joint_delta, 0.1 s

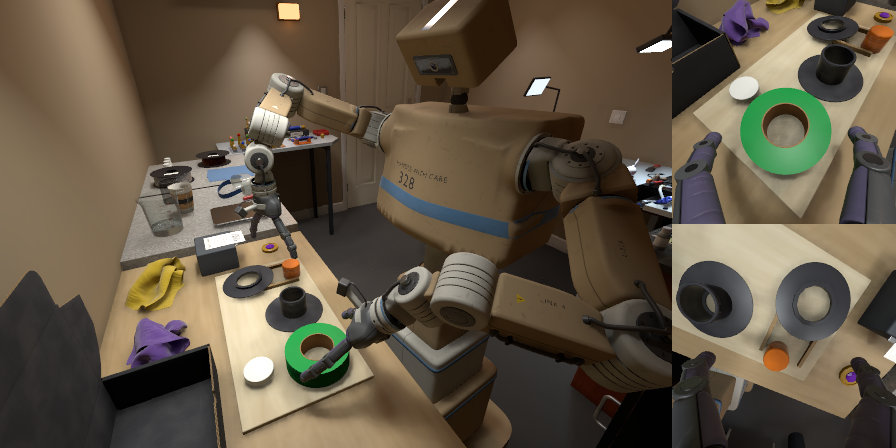R joints 118 21 -119 93 -70 24 -126, 425 -214 124, -1 0 -100, 27 -96 0, 126, tips 0 -85 140, 0 84 141. L joints 54 40 -53 108 -62 -18 166, 453 109 72, 36 -61 -71, -86 -51 0, 126, tips 0 81 142, 0 -80 143. Torso joints 499. Base. Camera 665 495 542, -47 -76 -45, -84 54 -3

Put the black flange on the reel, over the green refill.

R469477478412500517496500t500500500i500500500 L487465484457528479462500t500500500i500499500 B500500500
